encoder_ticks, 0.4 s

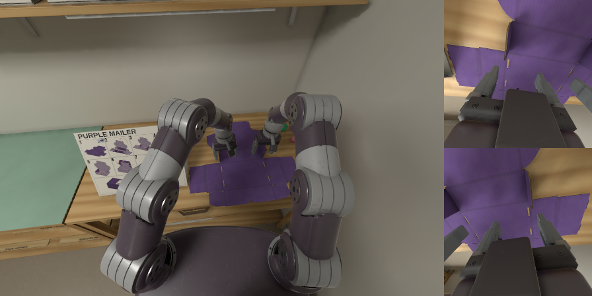R joints 3 39 15 85 7 42 -16, 514 -194 97, -1 8 -100, 13 -99 -8, 80. L joints -24 42 12 83 5 41 28, 490 -18 96, 1 -7 -100, 13 -99 7, 80. Torso joints 708. Base. Head 0 52. Camera 19 -1 757, 61 0 -79, 0 -100 0
2082,2487,2223,3010,2128,2528,1870,80,1773,2529,2180,2995,2109,2509,2362,80,708,0,0,2048,2048,2640

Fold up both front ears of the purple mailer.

2161,2375,2313,3183,2142,2392,1769,80,1753,2390,2282,3208,2149,2344,2337,80,708,0,0,2048,2049,2640
